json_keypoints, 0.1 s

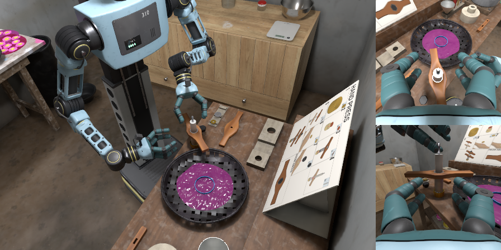R 382 -122 886, 33 94 0, 94 -33 0, 56, tips 19 -36 131, 19 36 131, -19 36 131, -19 -36 131. L 422 -30 974, 71 -40 -58, -49 -87 1, 71, tips 19 43 131, 19 -44 131, -19 -44 131, -19 44 131. Base. Camera 1025 -522 1745, -55 42 -72, 67 74 -8
{"right": {"points": [341.9, -235.1, 886.4, 345.7, -109.3, 886.4, 417.6, -134.5, 886.2], "thumb": [18.6, -36.2, 131.2], "index": [18.6, 36.2, 131.0], "middle": [-18.6, 36.2, 131.2], "ring": [-18.6, -36.1, 131.0]}, "left": {"points": [336.9, 18.3, 1043.9, 399.7, -69.7, 974.6, 443.9, 10.0, 973.4], "thumb": [18.6, 43.4, 131.3], "index": [18.6, -43.9, 131.3], "middle": [-18.6, -43.9, 130.8], "ring": [-18.6, 44.4, 130.7]}, "base": [0.0, 0.0, 0.000]}

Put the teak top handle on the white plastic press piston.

{"right": {"points": [342.0, -235.3, 886.3, 345.8, -109.4, 886.4, 417.8, -134.7, 886.2], "thumb": [18.6, -36.4, 131.2], "index": [18.6, 36.5, 131.1], "middle": [-18.6, 36.5, 131.2], "ring": [-18.6, -36.4, 131.0]}, "left": {"points": [346.8, 34.4, 1081.8, 404.8, -56.3, 1011.7, 453.1, 21.7, 1010.8], "thumb": [18.6, 43.7, 131.3], "index": [18.6, -44.3, 131.3], "middle": [-18.6, -44.3, 130.7], "ring": [-18.6, 44.8, 130.7]}, "base": [0.1, 0.0, 0.000]}
